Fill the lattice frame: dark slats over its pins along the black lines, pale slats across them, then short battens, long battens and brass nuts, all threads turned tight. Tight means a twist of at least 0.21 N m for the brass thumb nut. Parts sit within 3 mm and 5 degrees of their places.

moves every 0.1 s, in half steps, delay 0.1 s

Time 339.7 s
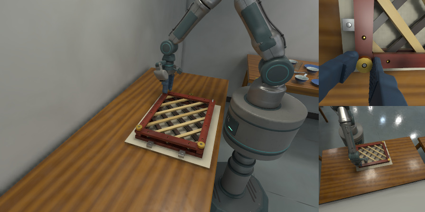C534 R513627476494599492434490426026e577494459

R493498512503610500500
R495498513502608501500
R498498514502608501500
R501498514502608500500
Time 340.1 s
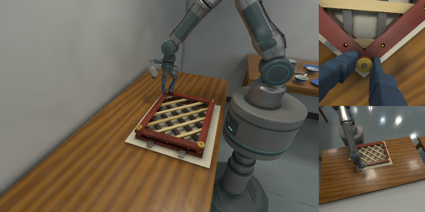C534 R512627479490600500400490502026e578493458

R505498514502610500500
R508498512501610502500
R510498511501612502500
R510498507503610500500
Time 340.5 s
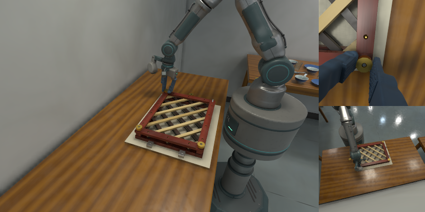C534 R512627481493600506428490569028e578493457

R510500504503592500500
R510500504503568499500
R507500503500538500500
hold
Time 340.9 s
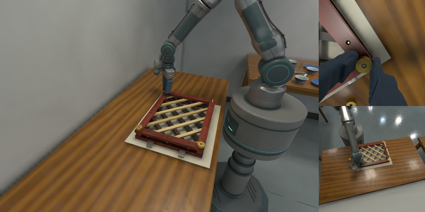C534 R514627482497599510473490596026e577493457

hold
R501498504502502500515
R499498506502498500500
R496498507502480500500
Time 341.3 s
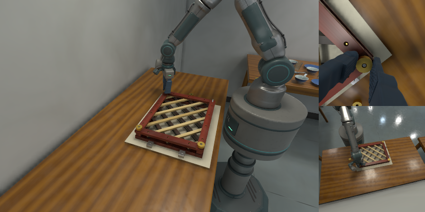C534 R514627482498600510479490597026e577494457

R495500505500454500500
R491498495500424500500
R489496489499402502500
R488496484499390502500
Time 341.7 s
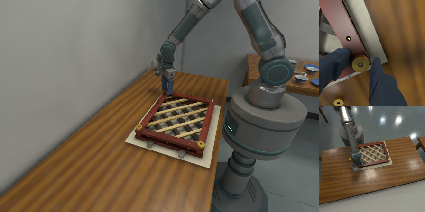C534 R512627482494599508437490577041e577494457

R492498485499386502500
R494498482500386500500
R497498481500390500500
R503496482500408500500
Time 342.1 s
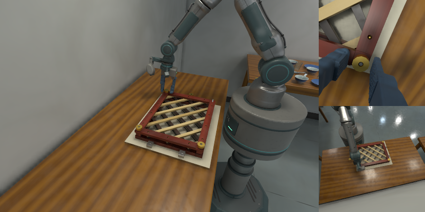C534 R510627479490600501401490511041e577494458

R509498487498432502500
R509496493498464502500
R505498497500486500500
hold
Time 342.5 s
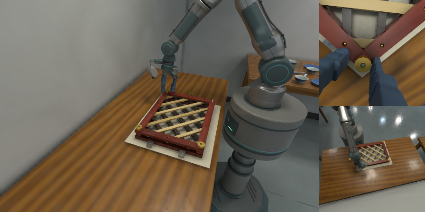C534 R511627478490599498403490480041e578493458

hold
hold
R504496499500500500476
R506496499500504500500
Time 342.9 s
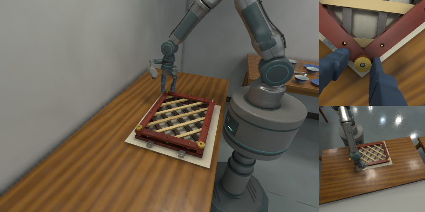C534 R511627478490600498403490479040e578493458

R503498503500524500500
R501498504500548502500
R500498508500580500500
R503498510500602500500
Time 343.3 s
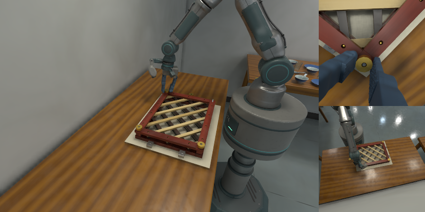C534 R511627479490599501401490508028e578493458

R507498512502616500500
R509498510502614501500
R508498507503596501500
R506498505500572500500
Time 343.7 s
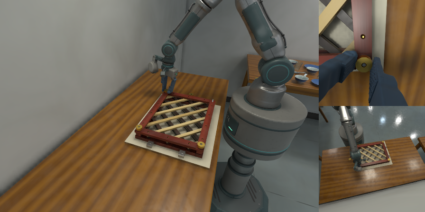C534 R512627481493600507428490568028e578493457

R506500503500540500500
R504500501502516501500
R503498499502504501500
hold
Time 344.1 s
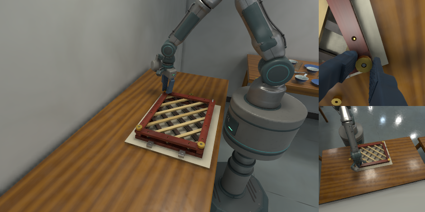C534 R513627482495600508446490584028e577493457

hold
R500500500500500500510
R499500502
hold
R498498503
R502490501
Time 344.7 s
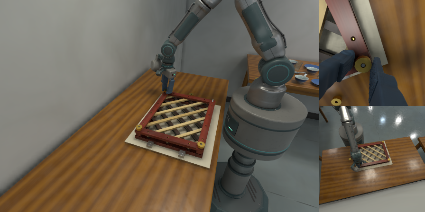C534 R513627482495600508447490584038e577494457

R503480499
R503466499
R501458498
R501460498
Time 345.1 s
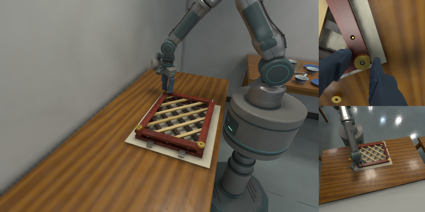C534 R513623483495600508447490584038e580491456

R501474498
R501486498
R501494498
hold
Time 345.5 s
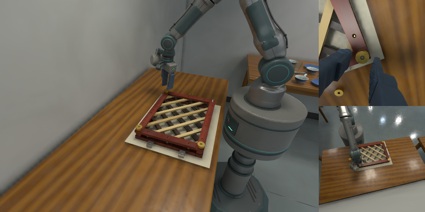C534 R513619483495600508447490584038e582490456

hold
B500504500
B501514500
B503530500
B504545500
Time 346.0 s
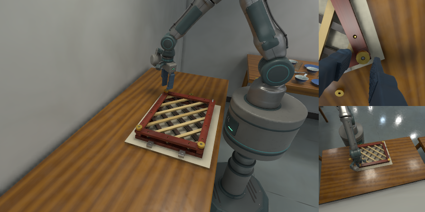C534 R513619480495600508447491584038e581490450

B505556500
B505561501
B506561501
B505556501
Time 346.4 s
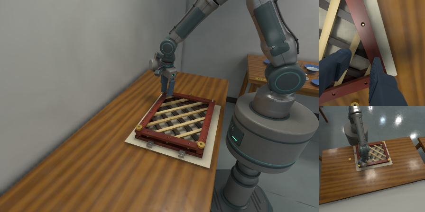C534 R511619456495600508446490584038e580490427

B504547500
B503533500
B502517500
hold
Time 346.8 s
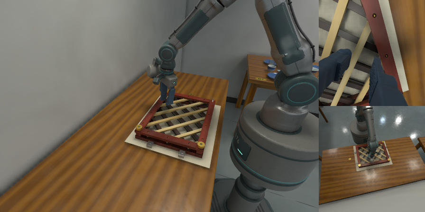C534 R510619440495599509446490584038e579490414

hold
hold
hold
hold
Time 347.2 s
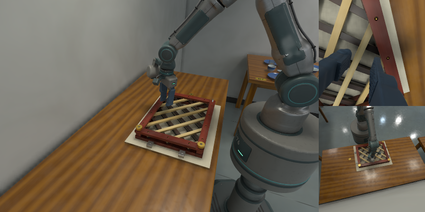C534 R510619439495600508446490584038e579490413

hold
hold
R504498501500496500500
R508498506500490500500
R517496514500474500500
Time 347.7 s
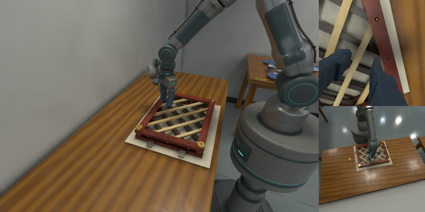C534 R510619439495600508446490583038e579490413

R527496524500460500500
R537498534500444500500
R542498543500436500500
R544496544498432501500
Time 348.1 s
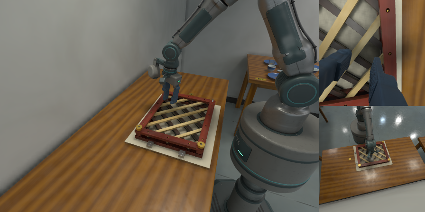C534 R515619445493600506423490562038e583488416

R545496545500430500500
R544498542500428500500
R546498543500428500500
R545498543500430500500
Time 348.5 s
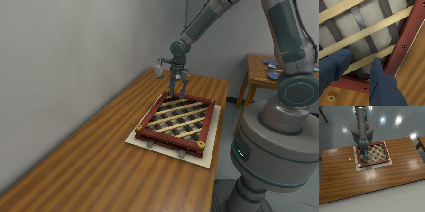C534 R524619454491600502402490519038e588487422

R545498544500430500500
R545498543500430500500
R547496543502430500500
R546496543502430501500
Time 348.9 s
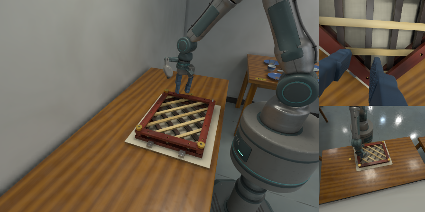C534 R532619462491600497403490477038e591487426

R545496544501430498500
R547498544501430498500
R544500544501430498500
R547500543500430500500
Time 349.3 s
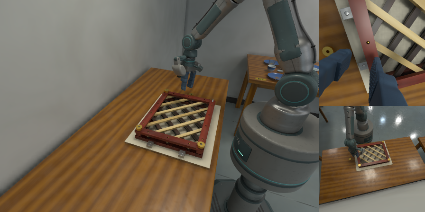C534 R542619473493600493429491430038e595488432

R546506545500430500500
R547522546500430500500
R544542545502430499500
R541558539502438499500
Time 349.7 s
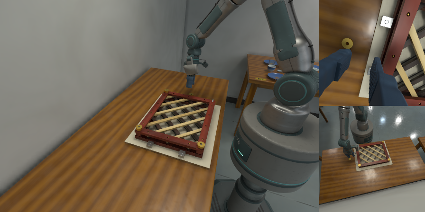C534 R551622482497600491470490405038e595491440

R535560531502448500500
R524544522502464500500
R514524510502480500500
R506508502
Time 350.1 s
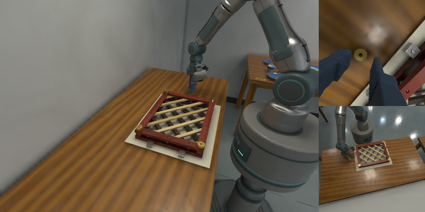C534 R556633488500600491502491400038e593496447

hold
hold
hold
R500506500
R500516500
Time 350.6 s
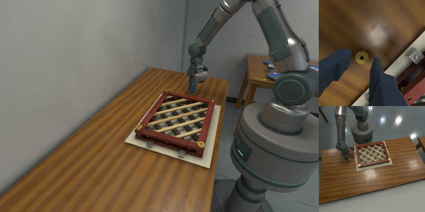C534 R557634488501600491504491400038e593496447

R500526500502500502500
R500528498
R502524496
R500520498
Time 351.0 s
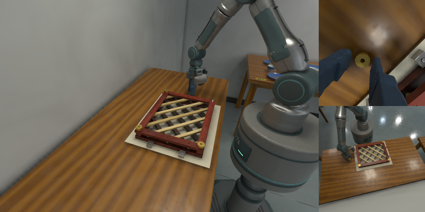C534 R556639489500600492504492400038e591499449

R502514498
R502508498
R502502498
hold
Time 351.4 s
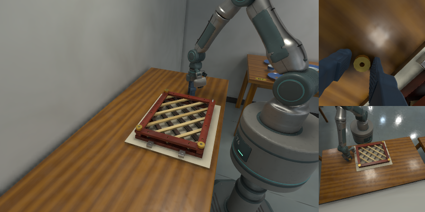C534 R556642489500600492504492400038e590501451

hold
hold
R502498498500500500479
hold
hold
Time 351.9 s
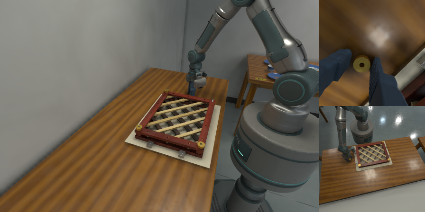C534 R556643489500600492504492400028e590501451

hold
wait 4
R502490498500498500500
R504482496500494500500
R509462489500480500500
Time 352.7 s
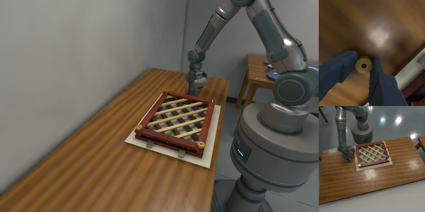C534 R556642489500600492505492400027e590500450

R516442481500464500500
R524428471500444500500
R529426465500432500500
R531432459498424499500
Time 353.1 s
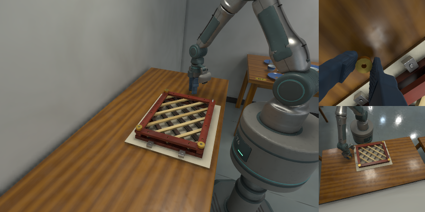C534 R560631485502600493533492406027e596492441

R532444459498420499500
R533464459498418499500
R534482460498418499500
R534494460500420500500
